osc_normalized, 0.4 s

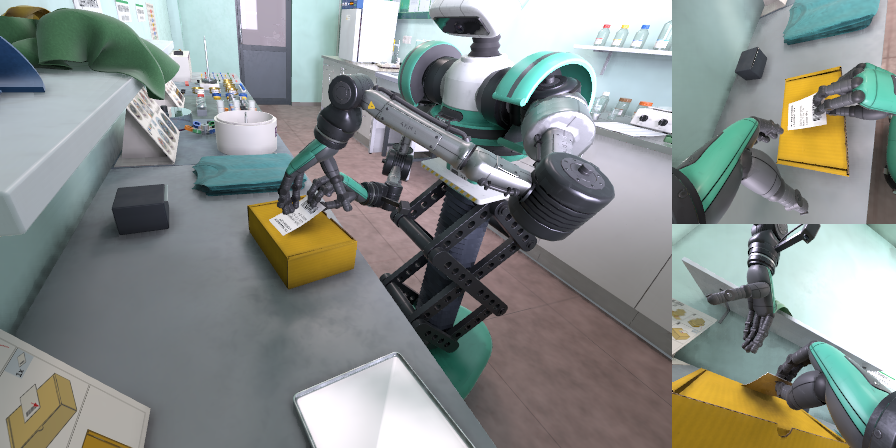R 476 70 894, 90 18 -41, 42 -7 90, 0, tips 15 43 123, 23 53 124, 6 57 123, -10 43 56, -22 42 51. L 500 179 949, -18 18 -97, -71 66 25, 96, tips 15 12 123, 21 -106 124, 4 -106 126, -13 -107 122, -28 -104 102. Base. Camera 672 732 1244, -31 -81 -50, -95 32 7

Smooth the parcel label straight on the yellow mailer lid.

[0.014, 0.007, 0.000, -0.002, -0.006, -0.035, 1.00, 0.000, 0.000, 0.000, 0.000, 0.000, 0.000, 0.000, 0.000, 0.000, 0.000, 0.000, 0.000, 0.000, 0.000, 0.000, 0.000, 0.000, 0.000, 0.000, 0.000, 0.000, -1.00, 0.000, 0.000, 0.000, 0.000, 0.000, 0.000, 0.000, 0.000, 0.000, 0.000, 0.000, 0.000, 0.000, 0.000, 0.000, 0.000, 0.000, 0.000]
